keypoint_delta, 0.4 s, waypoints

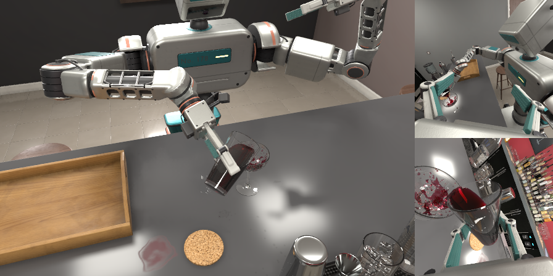R 49 533 555, 50 54 -68, 5 -80 -60, 71. L 258 280 972, -94 30 -16, -3 40 92, 144. Camera 694, -1 61 79, 100 1 0

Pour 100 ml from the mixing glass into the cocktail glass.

R501497504495491485498502503 L500500501
